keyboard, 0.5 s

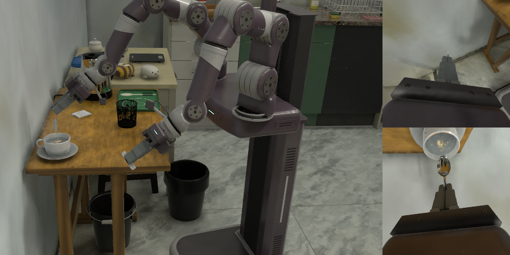R -433 589 1410, -72 62 -31, 40 1 -92, 6. L -143 599 1102, -77 61 -15, 27 54 80, 0. Base. Camera 1512, 2 41 91, 100 -4 0

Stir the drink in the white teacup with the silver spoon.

R> d2 f29 s2 x6
